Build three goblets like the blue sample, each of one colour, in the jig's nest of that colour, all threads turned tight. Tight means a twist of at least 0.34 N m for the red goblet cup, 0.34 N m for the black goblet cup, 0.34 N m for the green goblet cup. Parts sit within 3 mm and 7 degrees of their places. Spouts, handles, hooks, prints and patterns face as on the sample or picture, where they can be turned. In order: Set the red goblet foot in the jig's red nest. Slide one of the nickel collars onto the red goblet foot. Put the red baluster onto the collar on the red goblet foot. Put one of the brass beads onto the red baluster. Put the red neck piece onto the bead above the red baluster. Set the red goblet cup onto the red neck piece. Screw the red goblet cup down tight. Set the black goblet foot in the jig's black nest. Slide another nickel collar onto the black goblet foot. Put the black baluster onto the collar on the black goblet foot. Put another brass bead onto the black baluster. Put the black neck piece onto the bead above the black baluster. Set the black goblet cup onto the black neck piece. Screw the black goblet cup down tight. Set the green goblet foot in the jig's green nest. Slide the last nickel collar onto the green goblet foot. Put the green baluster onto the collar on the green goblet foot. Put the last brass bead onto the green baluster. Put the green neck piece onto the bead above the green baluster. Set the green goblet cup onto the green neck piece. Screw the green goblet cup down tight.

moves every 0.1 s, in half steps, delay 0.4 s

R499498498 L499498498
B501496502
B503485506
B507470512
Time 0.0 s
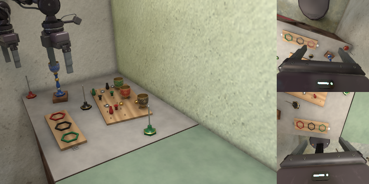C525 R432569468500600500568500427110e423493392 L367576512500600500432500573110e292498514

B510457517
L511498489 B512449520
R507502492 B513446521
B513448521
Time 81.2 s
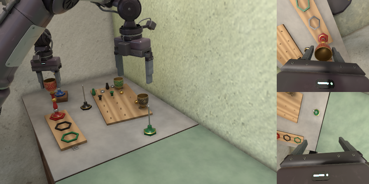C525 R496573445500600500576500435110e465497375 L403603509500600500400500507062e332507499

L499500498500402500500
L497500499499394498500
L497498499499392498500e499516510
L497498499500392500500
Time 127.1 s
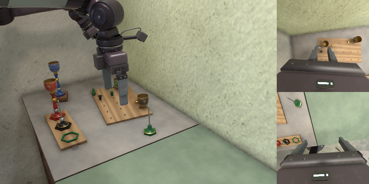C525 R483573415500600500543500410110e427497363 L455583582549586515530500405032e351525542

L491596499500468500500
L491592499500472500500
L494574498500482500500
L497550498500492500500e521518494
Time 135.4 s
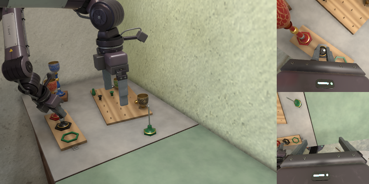C525 R483573414500600500543500410110e427497363 L416626489526585545587500451020e385509502

hold
hold
hold
hold
hold
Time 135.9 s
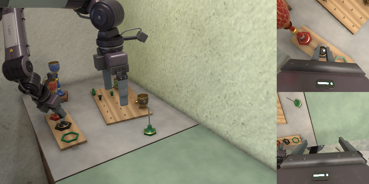C525 R483573415500600500543500410110e427497363 L416626489525586545587500451020e385509502

hold
hold
L496500502
hold
hold
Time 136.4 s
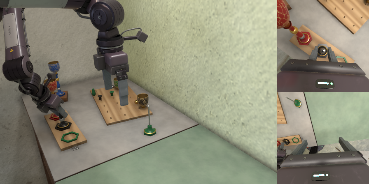C525 R483573415500600500543500410110e427497363 L416627489525586545587500451032e385510502

hold
L499474502
L499446502
L496418502
L498406506e435446519
L516426527
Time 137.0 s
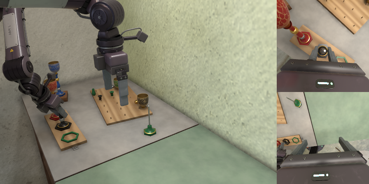C525 R483573415500600500543500410110e427497363 L416627490525586545587500451032e385510502

L536458550500502500500
L553490572500504500500
L563510583501504498500
L563518585501504498500e502544554
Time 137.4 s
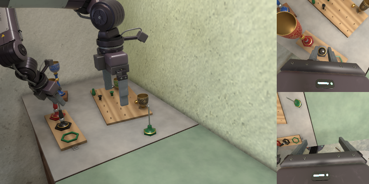C525 R483573415500600500543500410110e427497363 L416611490525586545587500451032e374500506

L563518585501504498500e503562567
L562520587500504500500e505566561
L562520587500504500500e504570555
L562518584501504498500e504568544
